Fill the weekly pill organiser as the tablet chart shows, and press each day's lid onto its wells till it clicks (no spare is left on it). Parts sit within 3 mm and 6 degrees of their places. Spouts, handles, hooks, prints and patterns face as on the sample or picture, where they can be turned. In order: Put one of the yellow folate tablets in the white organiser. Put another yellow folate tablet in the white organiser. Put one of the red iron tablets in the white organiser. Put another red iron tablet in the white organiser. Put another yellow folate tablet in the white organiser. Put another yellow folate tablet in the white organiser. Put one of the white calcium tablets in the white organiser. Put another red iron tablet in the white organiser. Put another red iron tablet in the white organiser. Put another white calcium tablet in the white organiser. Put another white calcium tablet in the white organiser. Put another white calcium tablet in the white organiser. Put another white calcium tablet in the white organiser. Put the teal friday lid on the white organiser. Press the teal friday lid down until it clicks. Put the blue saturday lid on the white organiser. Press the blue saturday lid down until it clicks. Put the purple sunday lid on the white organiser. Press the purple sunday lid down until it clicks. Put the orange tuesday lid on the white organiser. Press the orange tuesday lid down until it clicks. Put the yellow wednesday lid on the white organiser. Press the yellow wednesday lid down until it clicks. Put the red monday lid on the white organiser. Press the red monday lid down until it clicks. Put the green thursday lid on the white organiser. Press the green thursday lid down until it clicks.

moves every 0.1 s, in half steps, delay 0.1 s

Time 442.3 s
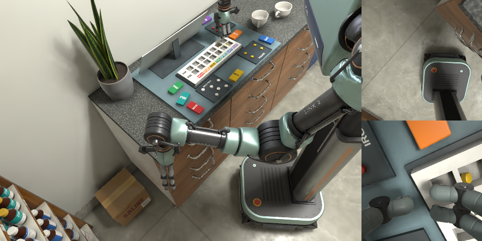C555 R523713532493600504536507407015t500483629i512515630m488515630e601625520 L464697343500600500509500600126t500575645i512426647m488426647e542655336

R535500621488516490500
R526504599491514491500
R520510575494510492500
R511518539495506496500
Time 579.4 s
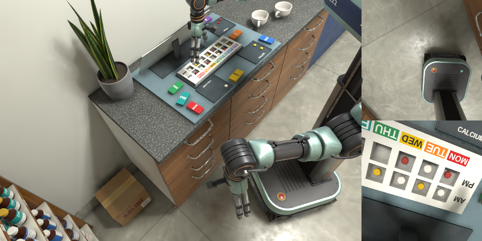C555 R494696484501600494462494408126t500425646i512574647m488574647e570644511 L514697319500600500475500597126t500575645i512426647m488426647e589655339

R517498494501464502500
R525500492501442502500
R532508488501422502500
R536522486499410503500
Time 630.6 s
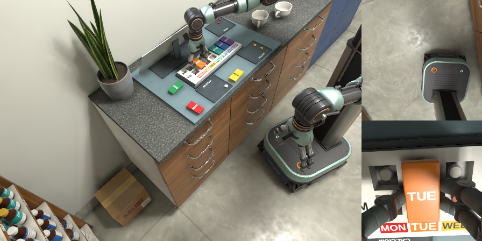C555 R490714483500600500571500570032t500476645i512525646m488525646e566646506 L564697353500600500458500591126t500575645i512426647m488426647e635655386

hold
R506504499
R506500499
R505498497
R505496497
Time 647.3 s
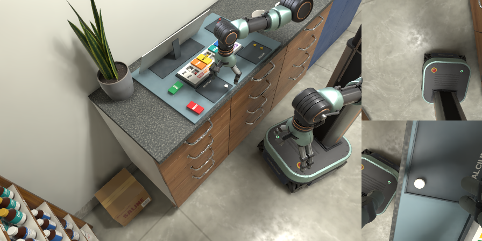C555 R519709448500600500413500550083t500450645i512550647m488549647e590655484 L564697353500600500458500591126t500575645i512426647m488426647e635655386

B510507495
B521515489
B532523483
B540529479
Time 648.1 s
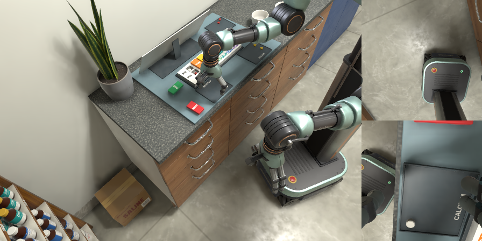C555 R502709434500600500419500558083t500450645i512550647m488549647e577655466 L538697335500600500467500594126t500575645i512426647m488426647e614655364

B549534475
B543530477
B536525481
B526519486
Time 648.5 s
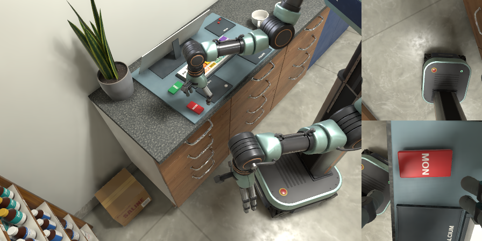C555 R488709424500600500423500564083t500450645i512550647m488549647e565655450 L517698323500600500473500596126t500575645i512426647m488426647e594655346

B515511492
hold
hold
hold
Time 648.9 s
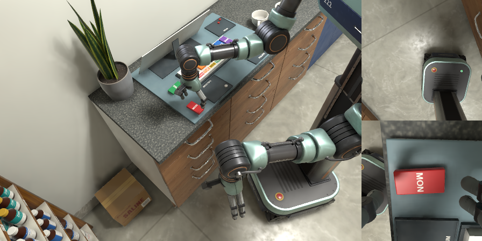C555 R484709421500600500424500565083t500450645i512550647m488549647e561655445 L511698319500600500475500597126t500575645i512426647m488426647e587656340

hold
hold
hold
hold
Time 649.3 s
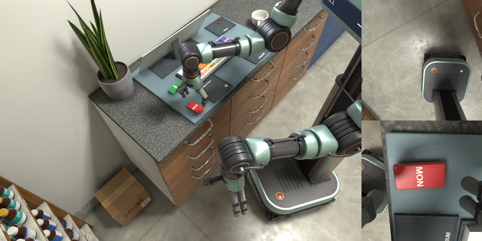C555 R485708422500600500424500565083t500450645i512550647m488549647e561655445 L511697321500600500475500597126t500575645i512426647m488426647e587655340

hold
hold
hold
R503502501
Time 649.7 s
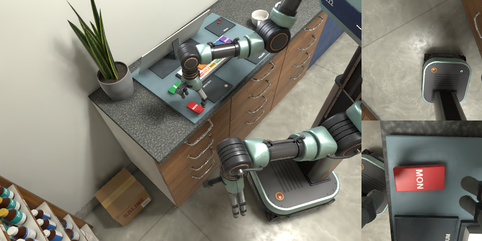C555 R484708422500600500424500565083t500450645i512550647m488549647e561655445 L511697320500600500475500597126t500575645i512426647m488426647e587655340

R500510500
R499524498
R502538499
R504544500
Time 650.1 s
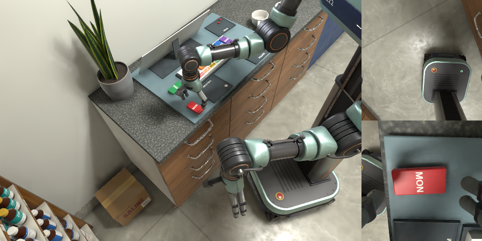C555 R484712422500600500424500565083t500450645i512550647m488549647e561655445 L511697320500600500475500597126t500575645i512426647m488426647e587655340

R505542502
R504528503
R501512502t500504500i500496500m500496500
R500502500t500505500i500495500m500495500
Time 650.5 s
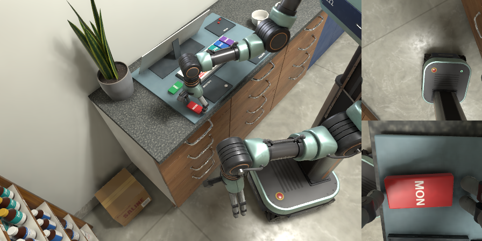C555 R485720422500600500424500565083t500450645i512550647m488549647e560655446 L511697320500600500475500597126t500575645i512426647m488426647e587655340

R502500499m500495500
Ri500495500m500495500
Ri500495500m500495500
Rt500502500i500495500m500495500
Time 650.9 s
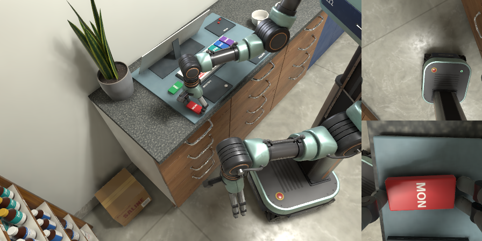C555 R484720422500600500424500565072t500454645i512544647m488543647e560655446 L511697320500600500475500597126t500575645i512426647m488426647e587655340

Rt500504500i500495500m500495500
Rt500500501i500495500m500499500
Rt500504500i500498500m500498500
Rt500510499i500495499m500494499
Rt500515498i500491499m500490499
Ri500490499m500489499
R503496501t500515499i500488499m500488499
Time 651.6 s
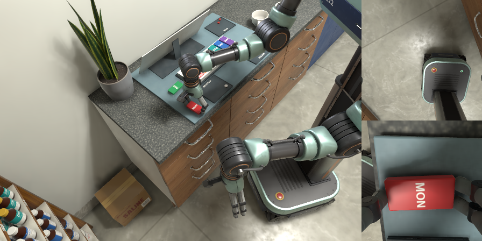C555 R484720422500600500424500565067t500456645i512541647m488541646e560655446 L511697320500600500475500597126t500575645i512426647m488426647e587655340

R503490501
R503482501
R501464502
R501448506
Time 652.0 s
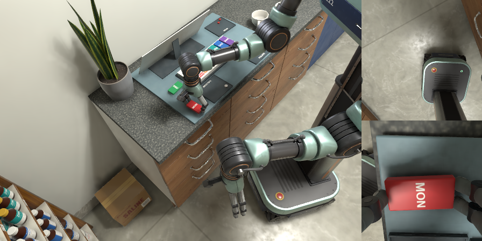C555 R485718422500600500424500565067t500456645i512540647m488540647e561655446 L511697320500600500475500597126t500575645i512426647m488426647e587655340

R501448524
R502460548500502500500
R500478583500504500500
R498490615500504500500
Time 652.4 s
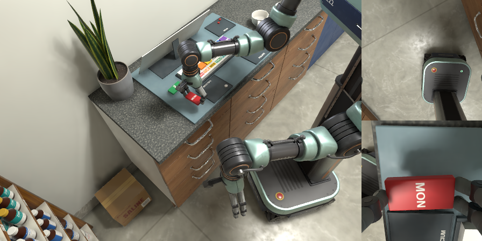C555 R484709428500600500425500566067t500456645i512540647m488540647e561656448 L511697320500600500475500597126t500575645i512426647m488426647e587655340

R498498633500504500500
R497498636500506500500
R498498633500506500500
R497498627500506500500
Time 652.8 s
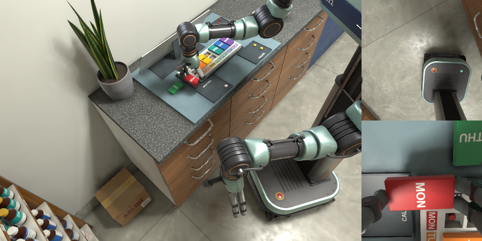C555 R483708455500600500427500568067t500456645i512540647m488540647e561658469 L511697320500600500475500597126t500575645i512426647m488426647e587655340

R498500606500506500500
R502500582
R502508544
R503514519
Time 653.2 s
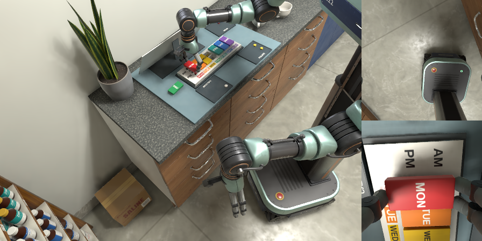C555 R483709475500600500429500571067t500456645i512540647m488540647e561654489 L511697321500600500475500597126t500575645i512426647m488426647e587655340

R501514502
R502508499
hold
hold
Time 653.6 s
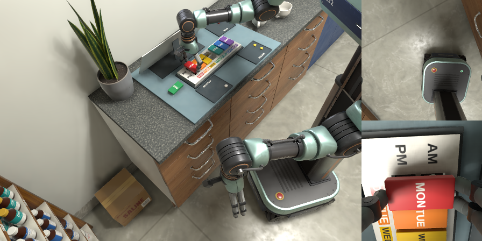C555 R483712477500600500429500571067t500456645i512540647m488540647e561653490 L511697320500600500475500597126t500575645i512426647m488426647e587655340

hold
hold
hold
R503498496
hold
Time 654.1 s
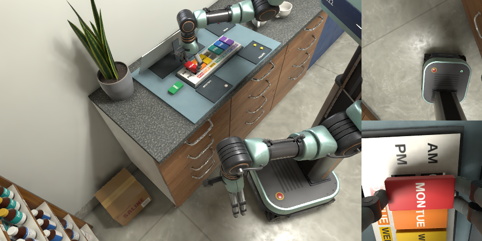C555 R483712477500600500429500571067t500456645i512540647m488540647e562653490 L511697320500600500475500597126t500575645i512426647m488426647e587655340

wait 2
R502500499
R504504498
R504510498
R504514500
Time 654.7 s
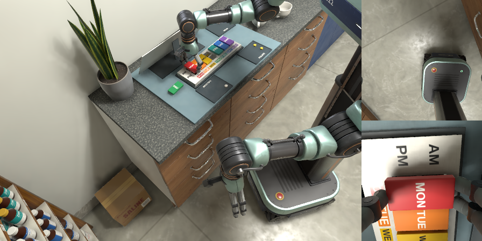C555 R483712476500600500429500571067t500456645i512540647m488540647e562654489 L511697320500600500475500597126t500575645i512426647m488426647e587655340

R504512500
R503508501
hold
hold
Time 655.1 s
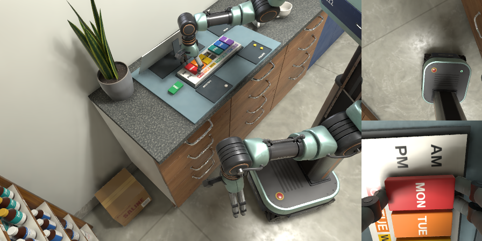C555 R483715476500600500429500571067t500456645i512540647m488540646e562654489 L511697320500600500475500597126t500575645i512426647m488426647e587655340

hold
Rt500511499i500491499m500491499
Rt500504500i500497500m500497500
Rt500499500i500501500m500501500
Rt500498500i500502500m500502500
Rt500497500i500504500m500504500
Rt500497500i500504500m500504500
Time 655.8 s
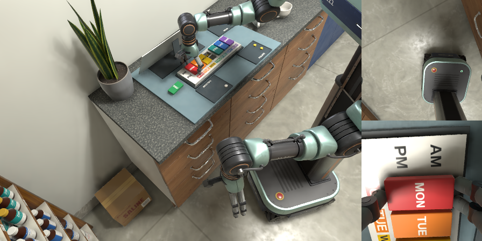C555 R483715476500600500429499571071t500454645i512542646m488541646e562654489 L511697320500600500475500597126t500575645i512426647m488426647e587655340

Ri500504500m500504500
Rt500500499
Rt500501500i500503500m500503500
R503494501
R503486501
R504472498
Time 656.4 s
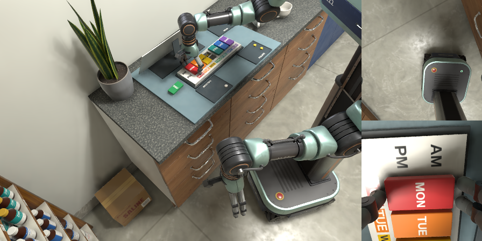C555 R483715476500600500429500571076t500452645i512546646m488546646e562654489 L511697320500600500475500597126t500575645i512426647m488426647e587655340

R508466494497500499500
R522474477
R535488464496500497500
R541496457497500495500
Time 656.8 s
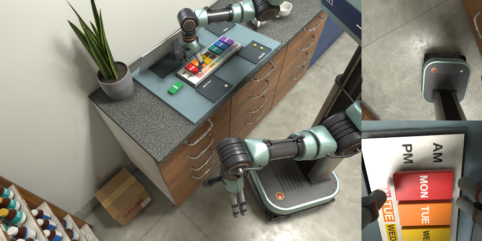C555 R485710475500600499429501571077t500453645i512546646m488546646e563654490 L511697320500600500475500597126t500575645i512426647m488426647e587655340

R534500465498502496500
R521512476
R510522493
R504528498
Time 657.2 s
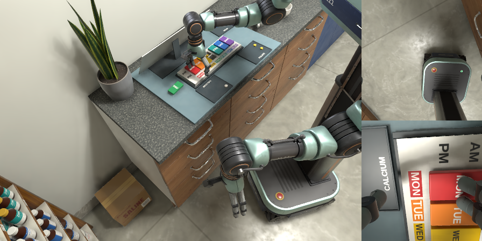C555 R491710467502600498430503571077t500453645i512546646m488546646e568657487 L511697320500600500475500597126t500575645i512426647m488426647e587655340

R503532501
R504534500i500501501m500501501
R503534501
Rm500501502
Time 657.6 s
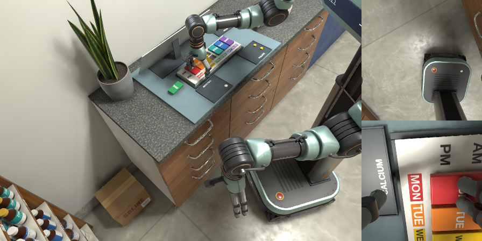C555 R491712467499600500430499571076t500453645i512546645m488546645e568657485 L512697320500600500475500597126t500575645i512426647m488426647e587655340

R503532501i500501502
Rm500502503
R503532501490498489500
Ri500502503
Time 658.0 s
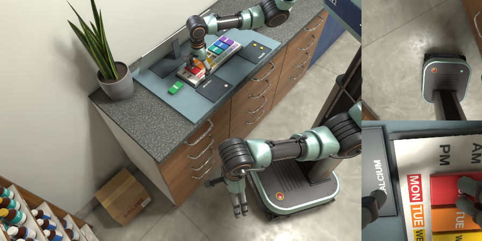C555 R491712467498600501430498572076t500453645i512545645m488545645e569657485 L512697320500600500475500597126t500575645i512426647m488426647e586655340

R503532501
R503530501m500503503
R503522501i500503502
R503510501
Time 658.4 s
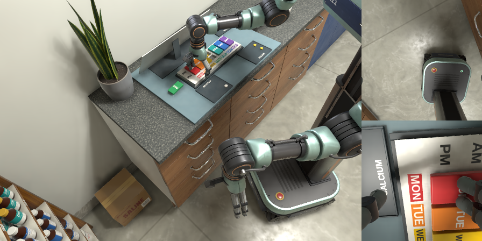C555 R491712467498600501430498572076t500453645i512546647m488546647e569657485 L512697320500600500475500597126t500575645i512426647m488426647e586655340

R501496502
R498482501492494493500
R489480497494482496500i500501500
R482484491497464499500t500497500i500502499m500503499 L504496500
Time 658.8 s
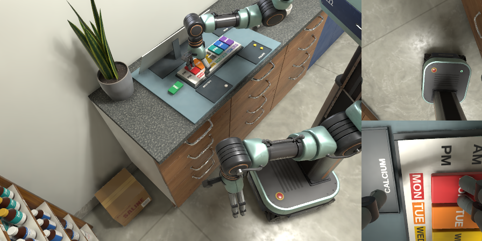C555 R491710467502600498428503570079t500453645i512548648m488548649e568657486 L511697320500600500475500597126t500575645i512426647m488426647e586655340

R469494480498442501500m500502498
R455496474499422503500i500501499m500501498
R443498468499408503500
R442498469500406504500
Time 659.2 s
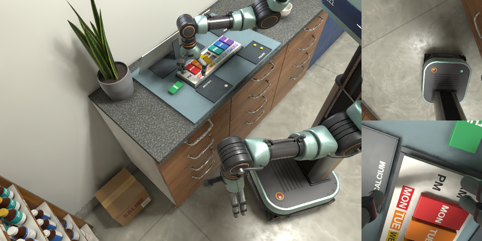C555 R483709463502600498405503532082t500450645i512549647m488549647e561656481 L511697320500600500475500597126t500575645i512426647m488426647e587655340

R441498467500404504500
R444498470500406504500
R446498469502406504500
R450498472502412504500
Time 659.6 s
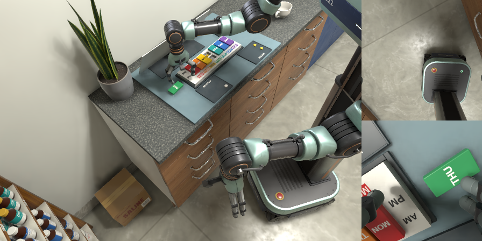C555 R470709456501600499406501465083t500450645i512549647m488550647e550652472 L511697320500600500475500597126t500575645i512426647m488426647e587655340

R460498478501430502500
R471500483501448502500
R487508491499470503500
R498514496
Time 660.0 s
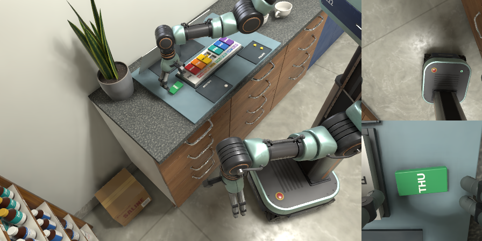C555 R462710452501600500431500427083t500450645i512549647m488550647e541646465 L511697320500600500475500597126t500575645i512426647m488426647e587655340

R502512499
R503506501500500500500
R503502501
hold
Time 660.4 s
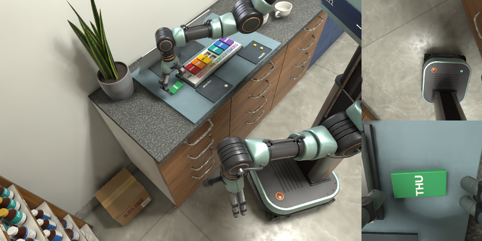C555 R462712452500600499433500425083t500450645i512549647m488550647e541646464 L511697320500600500475500597126t500575645i512426647m488426647e587655340

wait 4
R503498501
hold
hold
R503502501
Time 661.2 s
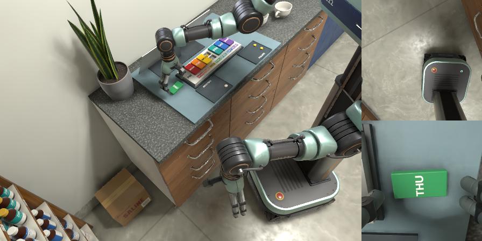C555 R462712452500600499433500426083t500450645i512549647m488550647e541646465 L511697320500600500475500597126t500575645i512426647m488426647e587655340

R502508499
R500522500
R500532500503500501500
R502530499
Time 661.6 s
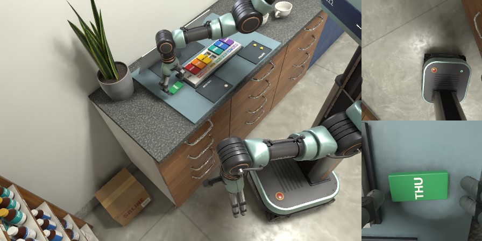C555 R462716452500600500433500426083t500450645i512549647m488550647e540645464 L511697320500600500475500597126t500575645i512426647m488426647e587655340

R504522498
R503510501
R503502501t500505500i500497500m500496500
Rt500506500i500496500m500495500
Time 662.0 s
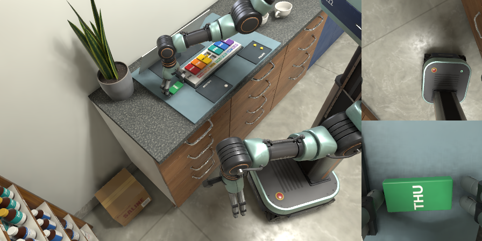C555 R462720452500600501433500426082t500450645i512549647m488549647e539645463 L511697320500600500475500597126t500575645i512426647m488426647e587655340

Rt500505500i500496500m500495500
Rt500502500i500496500m500495500
Ri500496500m500495500
Rt500501500i500495500m500495500
Rt500504500i500495500m500495500
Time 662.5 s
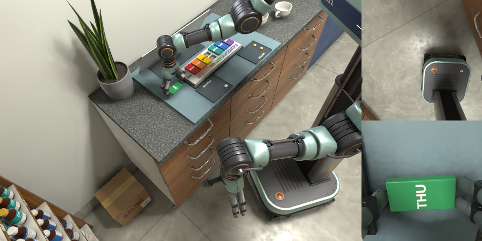C555 R462720452500600501433500426071t500455645i512543647m488543647e539645463 L511697320500600500475500597126t500575645i512426647m488426647e587655340

Rt500499500i500495500m500501500
Rt500501500i500500499m500499500
Rt500506500i500497500m500495500
Rt500513499i500493499m500491499
Rt500515498i500490499m500489499
Ri500490499
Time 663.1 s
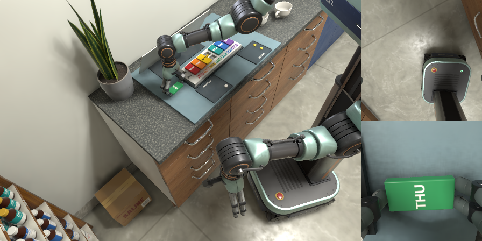C555 R462720452500600501433500426068t500456646i512541647m488541647e539645463 L511697320500600500475500597126t500575645i512426647m488426647e587655340

R503490501t500515499i500488499m500488499
R503480501
R503462501
R506448504500496500500
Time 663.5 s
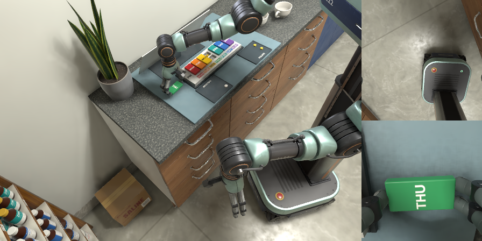C555 R462719452500600501433500426067t500457646i512541647m488541647e540645463 L511697320500600500475500597126t500575645i512426647m488426647e587655340

R520448517500484500500
R538460535499468498500
R559476559499446498500
R577490580500426500500
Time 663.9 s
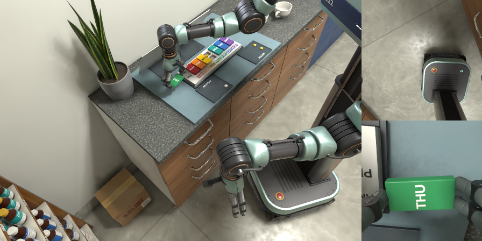C555 R465709455500600501442500418067t500457646i512541647m488541647e544648468 L511697320500600500475500597126t500575645i512426647m488426647e587655340

R593498594500412500500
R595498598500408500500
R595498598499408498500
R595500598499408498500
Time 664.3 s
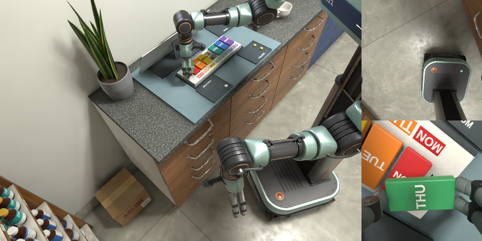C555 R482708473499600500496500400067t500457646i512541647m488541647e561654488 L511697320500600500475500597126t500575645i512426647m488426647e587655340

R591500591500412500500
R586498584500418500500
R563500562500438500500
R541504542501458497500
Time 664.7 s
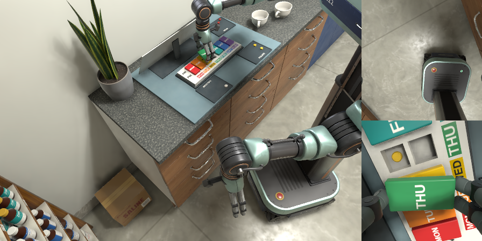C555 R500708492499600500555500417067t500457646i512541647m488541647e577644515 L511697321500600500475500597126t500575645i512426647m488426647e587655340

R520512517501480497500
R509516504
R504512498500500500500
R502504499
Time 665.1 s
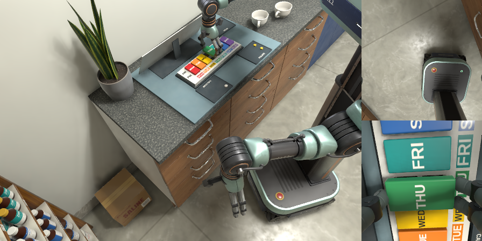C555 R506711498501600500571500429067t500457646i512541647m488541647e581640521 L511697320500600500475500597126t500575645i512426647m488426647e586655340

hold
hold
hold
hold
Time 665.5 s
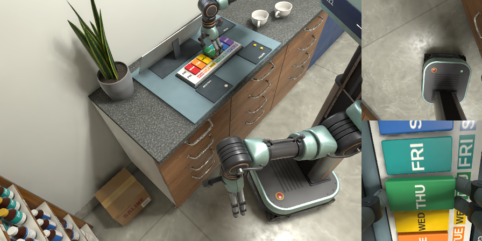C555 R506712498500600500570500429067t500457646i512541647m488541647e581640520 L511697320500600500475500597126t500575645i512426647m488426647e587655340

hold
R502498499
R502498499
R501498497
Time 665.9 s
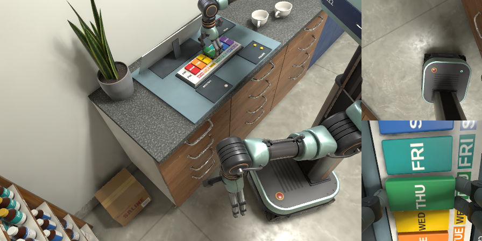C555 R506712498501600500570500429067t500457646i512541647m488541647e581640520 L511697320500600500475500597126t500575645i512426647m488426647e587655340

hold
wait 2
R502500499
R500504500
R499510498501498502500
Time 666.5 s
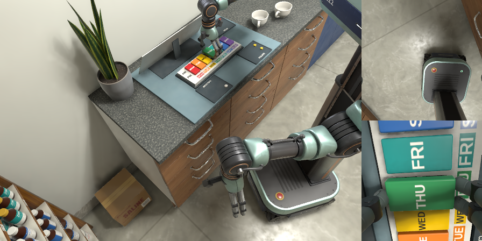C555 R505712498500600500570500429067t500457646i512541647m488541647e581640520 L511697320500600500475500597126t500575645i512426647m488426647e587655340

R501514497
R501512497
R502508499
hold
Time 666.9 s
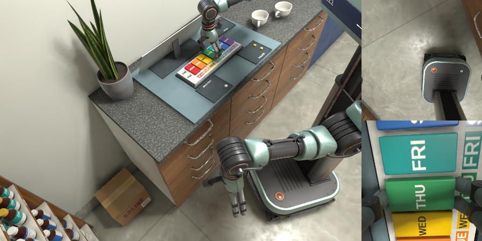C555 R505715497500600501571500430067t500457646i512541647m488541647e581642518 L511697320500600500475500597126t500575645i512426647m488426647e587655340

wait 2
Rt500511498i500491499m500491499
Rt500504500i500497500m500497500
Rt500499500i500501500m500501500
Rt500498500i500502500m500502500
Rt500497500i500504500m500504500
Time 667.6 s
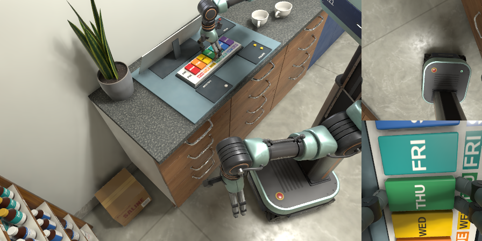C555 R505715497500600500571500430069t500456646i512541646m488541646e581643517 L511697320500600500475500597126t500575645i512426647m488426647e586655340

Rt500497500
Ri500503500
Rt500499500i500503500m500503500
Rm500504501
